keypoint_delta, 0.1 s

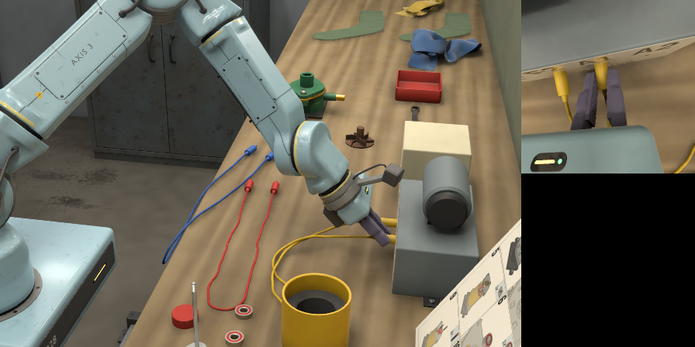R 191 639 991, 66 74 -14, -20 0 -98, 12. Base. Camera 1551, 0 47 88, 100 0 0

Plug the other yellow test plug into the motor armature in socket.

R499500501502500513496500485 B500500500
